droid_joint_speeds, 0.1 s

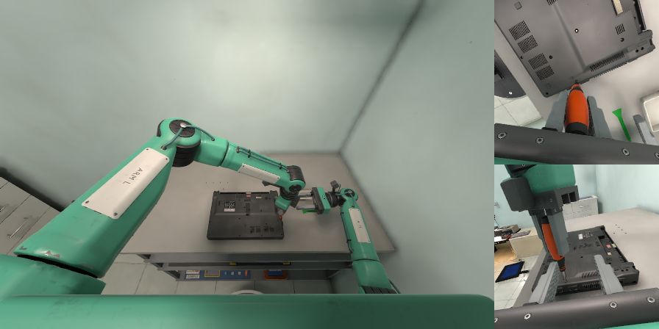R joints 10 18 6 78 -81 99 -91, 525 -229 119, 0 99 -12, 100 1 0, 50. L joints 87 -8 -118 81 91 -63 -36, 487 -155 122, 0 0 -100, 81 -59 0, 26. Torso joints 772. Base. Head 0 46. Camera 135 -2 764, 69 0 -72, 0 -100 0

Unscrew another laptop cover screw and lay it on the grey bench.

[0.00, 0.00, -0.01, -0.06, -0.01, 0.00, -0.06, 0.55, 0.00, -0.03, -0.07, 0.00, -0.03, 0.06, 2.29, 1.00, 0.024, 0.000, 0.000, 0.00, 0.00, 0.00]
